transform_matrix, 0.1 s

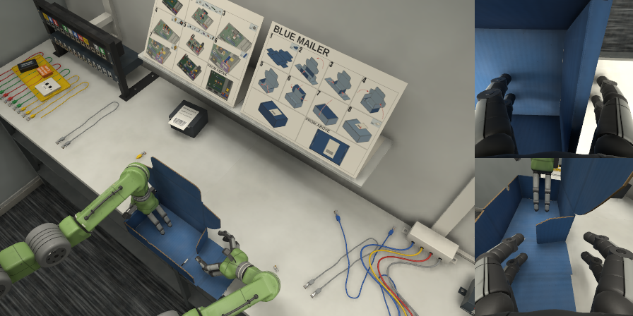R 581 -212 901, 19 89 -42, 98 -14 14, 94, tips 18 -55 147, 18 55 146, -18 55 147, -18 -55 146. L 580 58 862, 1 -2 -100, 10 99 -2, 126, tips 18 76 146, 18 -76 146, -18 -75 146, -18 75 146. Base. Camera 154 -580 2168, 50 32 -81, 53 -85 0
right matrix: -0.062 0.980 0.188 0.581 0.442 -0.142 0.886 -0.212 0.895 0.138 -0.424 0.901; gripper: 0.094; thumb: 0.018 -0.055 0.147; index: 0.018 0.055 0.146; middle: -0.018 0.055 0.147; ring: -0.018 -0.055 0.146
left matrix: -0.995 0.104 0.009 0.580 0.104 0.994 -0.018 0.058 -0.010 -0.017 -1.000 0.862; gripper: 0.126; thumb: 0.018 0.076 0.146; index: 0.018 -0.076 0.146; middle: -0.018 -0.075 0.146; ring: -0.018 0.075 0.146
base: 0.000 0.000 0.000

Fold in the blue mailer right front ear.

right matrix: -0.016 0.977 0.213 0.568 0.480 -0.179 0.859 -0.241 0.877 0.116 -0.466 0.900; gripper: 0.083; thumb: 0.018 -0.048 0.148; index: 0.018 0.043 0.147; middle: -0.018 0.045 0.148; ring: -0.018 -0.044 0.147
left matrix: -0.996 0.094 0.001 0.577 0.094 0.995 0.017 0.058 0.001 0.017 -1.000 0.847; gripper: 0.121; thumb: 0.018 0.073 0.147; index: 0.018 -0.073 0.147; middle: -0.018 -0.073 0.148; ring: -0.018 0.073 0.147
